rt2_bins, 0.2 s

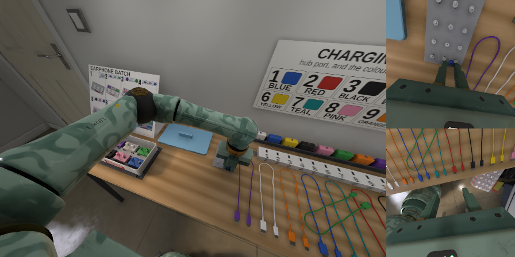R 304 -439 931, 1 0 -100, 0 -100 0, 56. L 489 -19 784, 0 0 -100, -1 -100 0, 18. Base. Camera 195 28 1256, 67 24 -70, 34 -94 0

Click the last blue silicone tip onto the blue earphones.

0 128 128 128 128 128 128 125 128 128 127 128 128 128 211 128 128 128
